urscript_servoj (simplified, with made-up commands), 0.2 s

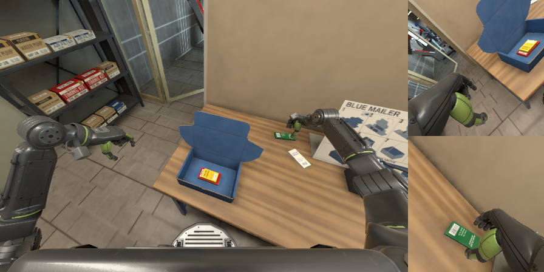R joints 47 49 -39 58 54 -52 8, 607 -483 62, -1 0 -100, 99 -16 -1, 59, tips 15 10 124, 21 84 126, 4 84 126, -13 85 122, -28 87 109. L joints 8 46 12 126 67 -93 -9, 390 305 190, 0 1 -100, -82 57 0, 40, tips 15 -9 124, 15 -84 126, 6 -44 74, -10 -40 66, -22 -39 60. Torso joints 459. Base. Head 0 50. Camera 100 -1 623, 64 0 -77, 0 -100 0
right: servoj([0.8171, 0.8511, -0.6772, 1.0151, 0.9412, -0.9088, 0.1450])
right: rq_move(98)
right: set_thumb([0.015, 0.010, 0.124])
right: set_index([0.021, 0.084, 0.126])
right: set_middle([0.004, 0.084, 0.126])
right: set_ring([-0.013, 0.085, 0.122])
right: set_little([-0.028, 0.087, 0.109])
left: servoj([0.1450, 0.8107, 0.2154, 2.1985, 1.1686, -1.6245, -0.1609])
left: rq_move(148)
left: set_thumb([0.015, -0.009, 0.124])
left: set_index([0.015, -0.084, 0.126])
left: set_middle([0.006, -0.044, 0.074])
left: set_ring([-0.010, -0.040, 0.066])
left: set_little([-0.022, -0.039, 0.060])
set_torso([0.459])
set_base([0.000, 0.000, 0.0000])
set_head([-0.0003, 0.8721])

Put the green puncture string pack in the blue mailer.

right: servoj([0.8064, 0.8039, -0.6803, 0.9311, 0.9344, -0.8432, 0.1093])
right: rq_move(97)
right: set_index([0.021, 0.083, 0.126])
left: servoj([0.1432, 0.8106, 0.2179, 2.2007, 1.1696, -1.6250, -0.1603])
left: rq_move(149)
left: set_index([0.015, -0.084, 0.125])
left: set_middle([0.006, -0.043, 0.074])
left: set_little([-0.021, -0.039, 0.060])
set_base([0.000, 0.000, 0.0001])
